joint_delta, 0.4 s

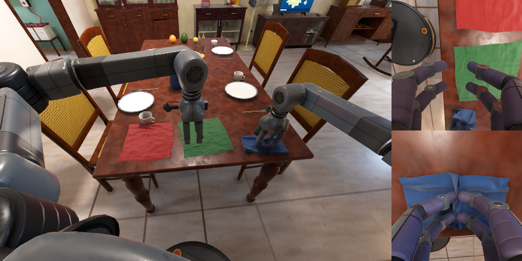R joints 80 31 -88 68 -97 83 -76, 698 -104 789, 1 0 -100, 39 -92 1, 0, tips 22 -8 176, 22 11 176, -22 8 176, -22 -11 176. L joints 96 64 -94 112 -87 90 75, 508 194 919, 0 0 -100, 89 45 0, 36, tips 22 28 176, 22 -28 176, -22 -28 176, -22 28 176. Torso joints 552. Camera 124 30 1375, 65 25 -72, 36 -93 0

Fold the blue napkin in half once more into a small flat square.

R520506508516509526509501t500511495i500483493m500485493r500516493 L500501500501500500500499t500500500i500501500m500500500r500500500
